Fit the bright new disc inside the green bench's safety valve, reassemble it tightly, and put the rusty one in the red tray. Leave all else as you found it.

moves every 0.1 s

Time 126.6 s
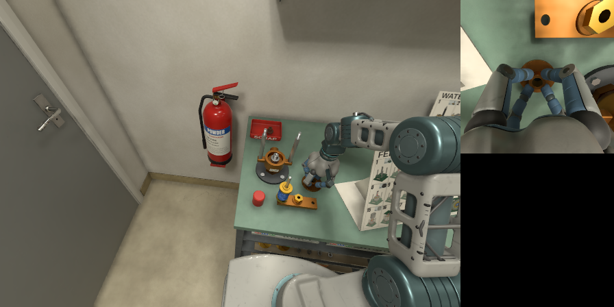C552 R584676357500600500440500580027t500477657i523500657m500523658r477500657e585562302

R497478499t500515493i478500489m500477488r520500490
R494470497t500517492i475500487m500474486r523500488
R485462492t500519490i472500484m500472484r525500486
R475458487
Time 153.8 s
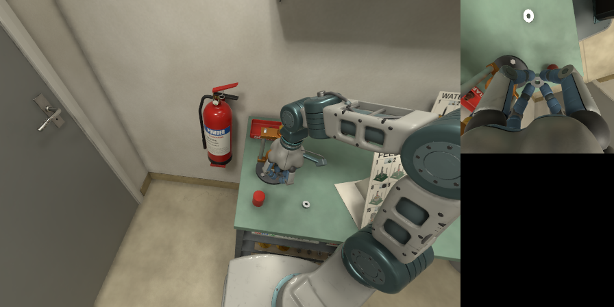C552 R543647344500600500403500477020t500481657i520500657m500520658r480500657e573548288

R486459514500447500500
R487459518500446500500
R487460523500446500500
R488465531500448500500
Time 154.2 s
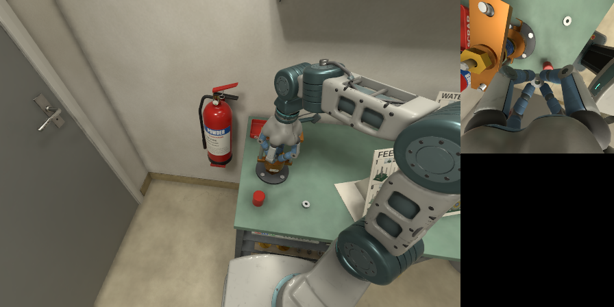C552 R536627353500600500457500410020t500481657i520500657m500520658r480500657e571548290

R488472538500451500500e485509531
R490481539500462500500
R493490535500475500500
R495495528501487500500
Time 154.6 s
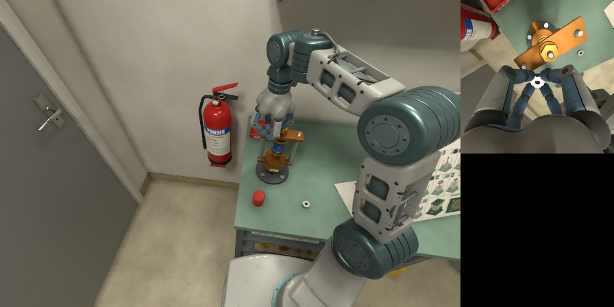C552 R533618366500600500509500400020t500481657i520500657m500520658r480500657e564551304

R496498521
R498500513
R499502509
R499503505
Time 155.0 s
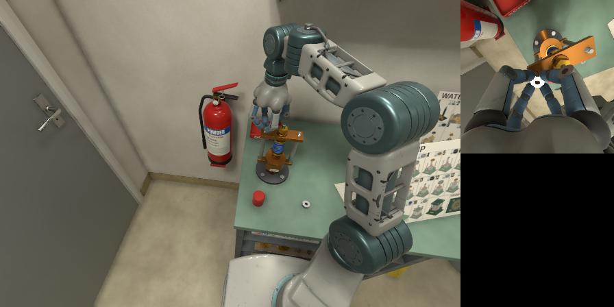C552 R531617375500600500517500401020t500481657i520500657m500520658r480500657e562553309

R500503502
R500502500
hold
hold
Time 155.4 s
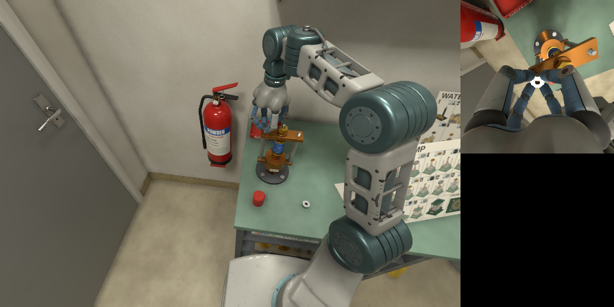C552 R531618375500600500516501401020t500481657i520500657m500520658r480500657e562554309

hold
R500503500m499478488
R500506500m499478488
R500507500m499477488
R500505500m499477488
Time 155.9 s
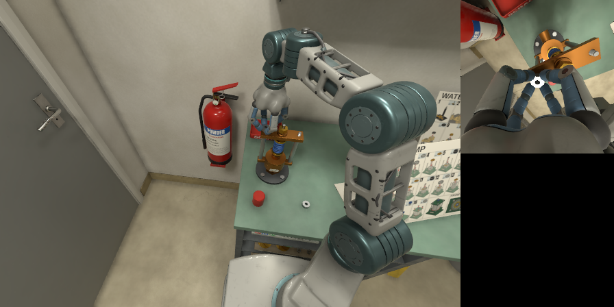C552 R531620375500600500516500401020t500481657i520500657m500520658r480500657e562554309

Rm499478488
R500501500m499477488
Rm499478488
Rm498478488
R500501500500502500500m498478488
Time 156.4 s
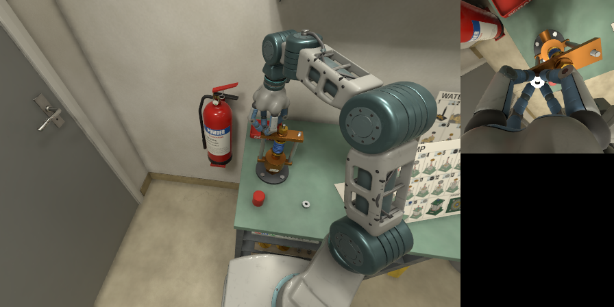C552 R531621375500600501516501401020t500481657i520500657m500520658r481500657e562554310

R500501500500515500500m498478488
R500501500499530500500m498478488
R500501500499544500500m498478488
R500501500500554499500m498478488
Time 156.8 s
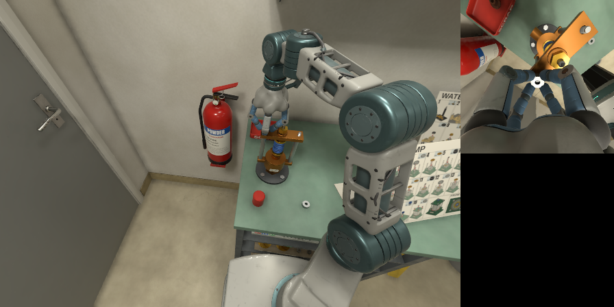C552 R531621375500600500467500406020t500481657i520500657m500520658r481500657e561553310

R500501500500559499500m498478488
R500501500500559500500m498478488
R500501500500559500500m498478488
R500501500500559500500m498478488e500501501
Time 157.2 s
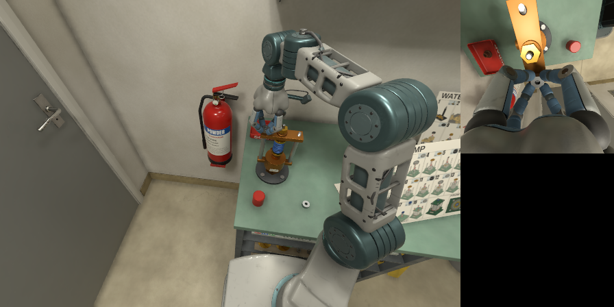C552 R531621375500600500410500456020t500481657i520500657m500520658r481500657e560552309

R500501500500559500500m498478488
R500501500500559500500m498478488
R500501500499559500500m498478488
R500501500500559500500m498478488
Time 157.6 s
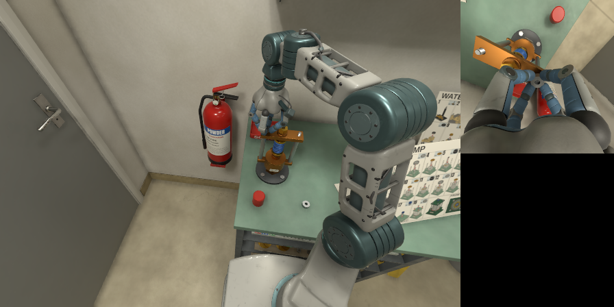C552 R531621375500600500409500541020t500481657i520500657m500520658r481500657e560552309

R500501500500559500500m498478488
R500501500500560500500m498478488
R500501500500560501500m498478488
R500501500500559501500m498478488
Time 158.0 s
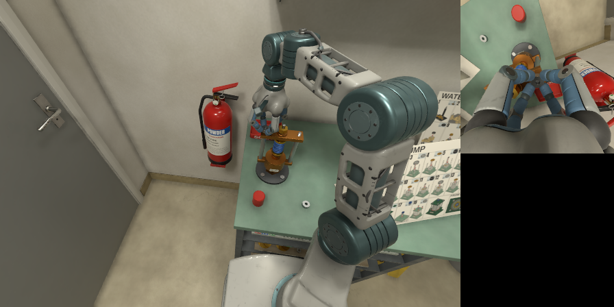C552 R531621375500600500485500599020t500481657i520500657m500520658r481500657e559551309

R499501500500559500500m498478489
R499501500500559500500m498478488e500501501
R500501500500559500500m498478488
R500501500500559501500m498478489
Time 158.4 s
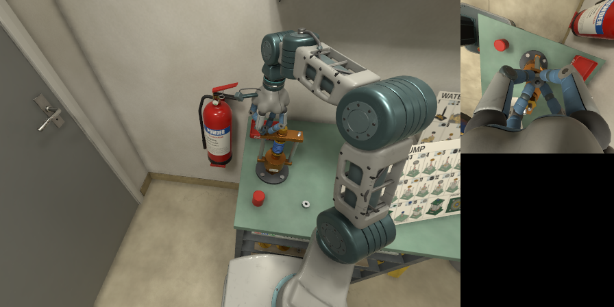C552 R531621375500600500566500575020t500481657i520500657m500520658r481500657e559551309

R500501501500559500500m498478488
R500501501500559500500m498478488
R500501501500559500500m498478488
R500501500500559500500m498478488
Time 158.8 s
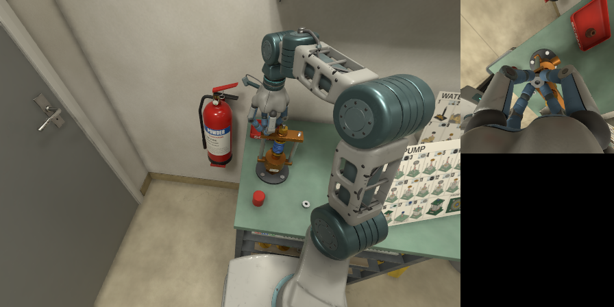C552 R531621375500600500600500497020t500481657i520500657m500520658r481500657e557550309

R500501500501560500500m498478488
R500501501501558500500m498478488
R500501500500549500500m498478488
R500501500500538500500t500511495i485500492m498483492r517500491
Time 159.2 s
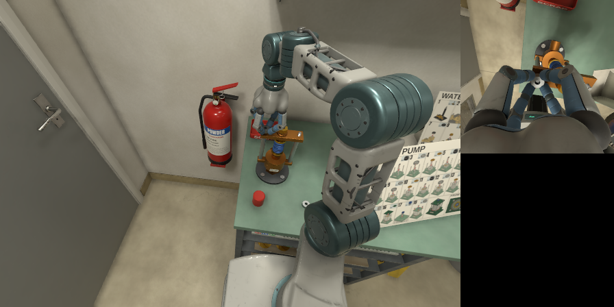C552 R531621375500600500569500427020t500481657i520500657m500520658r481500657e555549308

R500500500500522500500t500504499i495500498m499494498r506500498
R500499500500505500500t500499500i501500500m500501500r499500500
R500499500500482500500t500497500i503500500m500503500r497500500e505502502
R500499500500463500500t500495499i505500499m500505499r495500499
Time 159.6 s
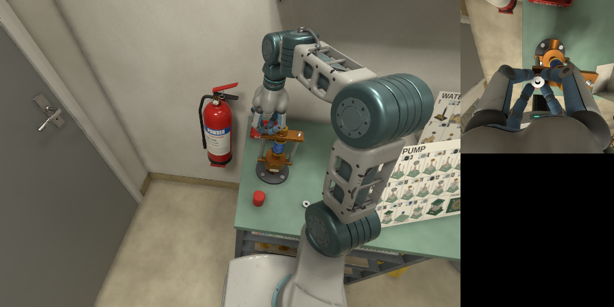C552 R531621375500600500573500432026t500478658i523500657m500523658r478500658e556549308

R501498500500449500500t500494499i506500499m500505499r494500499
R500499500500443500500i504500501r496500500
R500500500500440500500t500498500i501500501m500501500
R501500500500440500500
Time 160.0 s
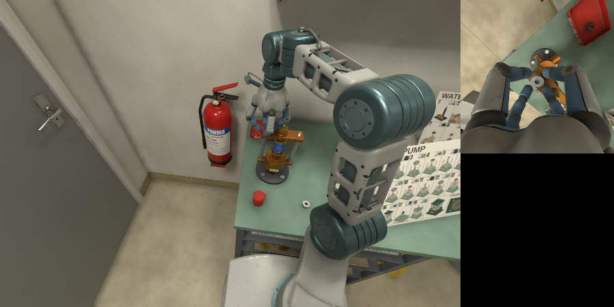C552 R531621375500600500600500510035t500473657i527500657m500527657r473500657e557550308

R500500500500440500500
R500500500500440500500
R500500500500440500500
R500500500500440500500
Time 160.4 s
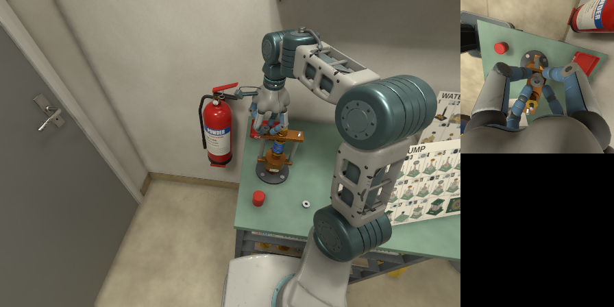C552 R531621375500600500555500584034t500473657i527500657m500527657r473500657e558550308

R500500500499440500500
R500500500499440500500e505504503
R500500500500440500500
R501500500500440500500
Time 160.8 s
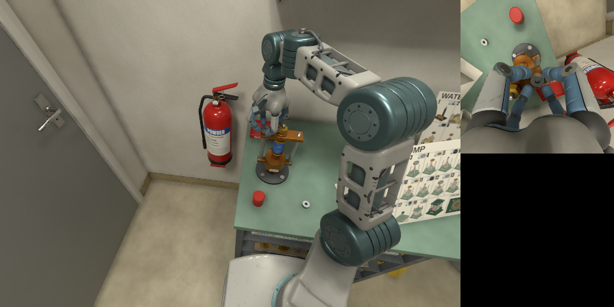C552 R531621375500600500469500595034t500473657i527500657m500527657r473500657e559552309

R499500500500440500500
R499500500500440500500
R501500500500440500500
R500500500500440500500
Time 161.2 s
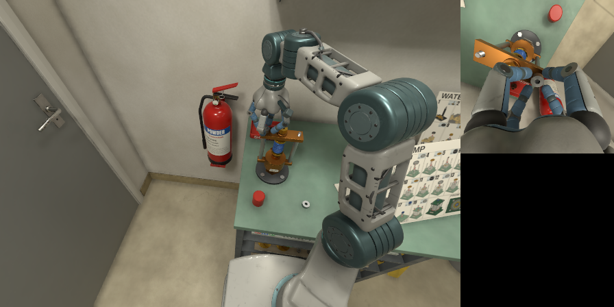C552 R531621375500600500406500535034t500473657i527500657m500527657r473500657e560552309

R499500500500440500500
R500500500500440500500
R501500500500440500500
R500500500500441500500t500504500i495500500m500495500r505500500
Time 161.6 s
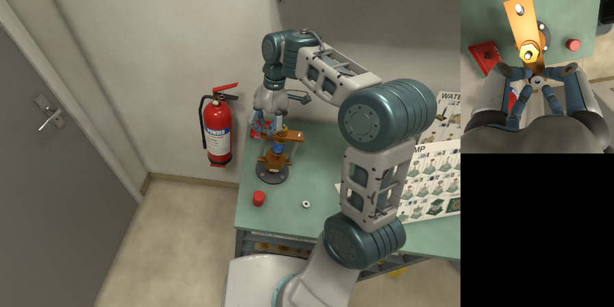C552 R531621375500600500414500449034t500473657i526500658m500526657r473500657e561552309

R500502500500446500500
R500505500500454500500t500504500i495500500m500495500r505500500e502504501
R500504500500472500500t500504500i495500500m500495500r505500500e502504500
Rt500504500i499500500m500498500r505500500
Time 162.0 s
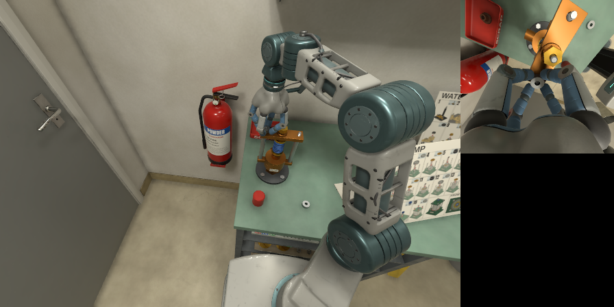C552 R531622375500600500453500412024t500479657i521500658m500521658r479500658e561553310

Rt500502501m500500499r500500499
Rt500504498i491500496m500491496r508500496
R500500500500503500500t500509495i482500492m500483492r515500492
R500500500500519500500t500511494i480500490m500481491r519500491
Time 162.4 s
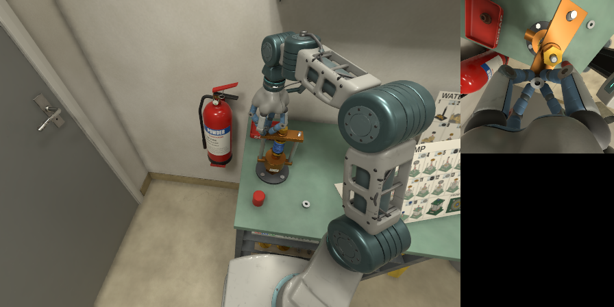C552 R531622375500600500452500412022t500480657i520500658m500520657r480500657e561553310

R500500500501537500500r518500491
R500500500500550500500t500511494i480500489m500481490r519500490
R500500500500557500500i479500488m500479489r520500489
R500500500500560500500t500512494
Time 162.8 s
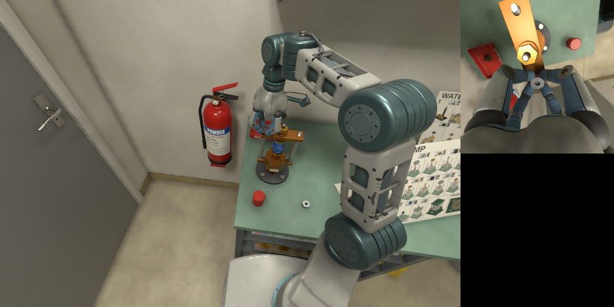C552 R531622375500600500404500473021t500480656i520500657m500520657r480500657e561553309

R500499500500561500500i479500489
R500499500500560500500e500501501
R500500500500560500500
R500500500500560500500
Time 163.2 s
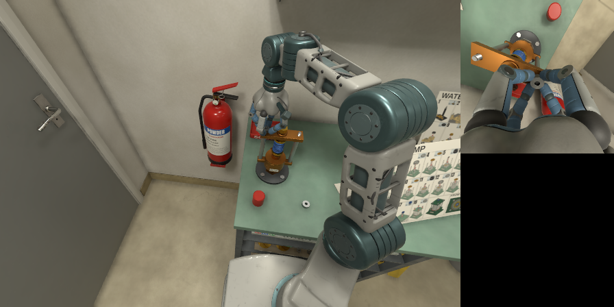C552 R531622375500600500413500549020t500480656i520500657m500520657r480500657e560552309

R500499500499560500500
R500499500500560500500
R500500500500560500500
R500500500500561500500
